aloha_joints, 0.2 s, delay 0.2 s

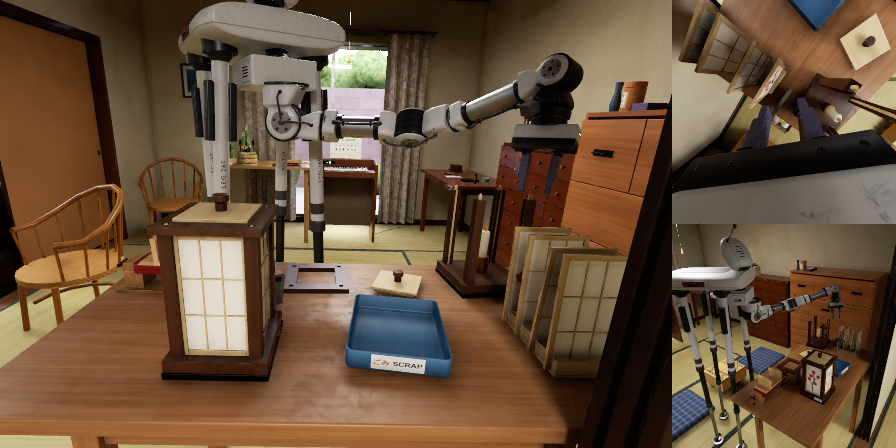R joints -53 86 60 52 98 105 -106, 843 283 273, 10 -24 -97, -95 -31 -2, 38. Torso joints 684. Base. Camera 1253 -423 386, -83 49 -27, 50 86 3
[-0.918, 1.501, 1.048, 0.902, 1.711, 1.840, -1.857, 0.34, 0.684, 0.000, 0.000, 0.000]

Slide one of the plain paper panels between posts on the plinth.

[-0.920, 1.500, 1.048, 0.909, 1.711, 1.841, -1.861, 0.34, 0.684, 0.033, 0.055, 0.001]
